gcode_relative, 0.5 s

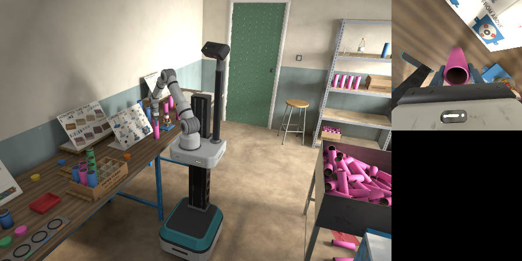R -239 -466 147, -1 0 -100, -72 -69 0, 54. Base. Camera 1499 637 1057, -83 -34 -43, -39 92 1

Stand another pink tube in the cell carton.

G91 G1 X-0.2 Y0.3 Z13.0 A0.1 B-0.2 C0.0 S51.1
